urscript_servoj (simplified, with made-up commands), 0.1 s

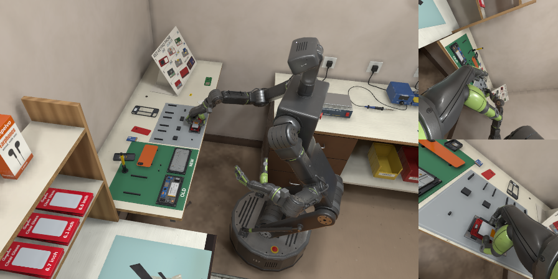R joints 43 13 -48 90 25 -76 36, 548 -10 17, -2 10 -99, 97 26 1, 17, tips 17 24 107, 17 68 108, 6 44 63, -10 43 56, -22 42 51. L joints -37 -8 97 134 137 -89 57, 118 347 266, 57 -77 28, -81 -49 32, 96, tips 15 12 123, 21 -106 124, 4 -106 125, -13 -107 122, -28 -104 102. Torso joints 415. Base. Camera -53 1158 1193, 29 -65 -70, -91 -42 2
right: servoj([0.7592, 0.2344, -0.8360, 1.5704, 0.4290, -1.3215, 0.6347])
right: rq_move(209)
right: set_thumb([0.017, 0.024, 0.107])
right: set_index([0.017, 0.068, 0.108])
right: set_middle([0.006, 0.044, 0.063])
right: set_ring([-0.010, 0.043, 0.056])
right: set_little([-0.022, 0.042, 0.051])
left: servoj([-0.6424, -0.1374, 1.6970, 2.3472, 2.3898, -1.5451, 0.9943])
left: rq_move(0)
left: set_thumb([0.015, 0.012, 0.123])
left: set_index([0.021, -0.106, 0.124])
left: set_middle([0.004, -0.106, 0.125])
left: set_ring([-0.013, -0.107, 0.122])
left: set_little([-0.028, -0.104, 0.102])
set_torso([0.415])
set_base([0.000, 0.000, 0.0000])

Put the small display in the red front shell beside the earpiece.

right: servoj([0.7541, 0.2245, -0.8443, 1.5572, 0.4042, -1.3249, 0.6508])
right: rq_move(249)
right: set_thumb([0.017, 0.029, 0.105])
right: set_index([0.018, 0.061, 0.105])
right: set_ring([-0.010, 0.044, 0.056])
right: set_little([-0.021, 0.041, 0.051])
set_base([0.000, 0.000, -0.0001])
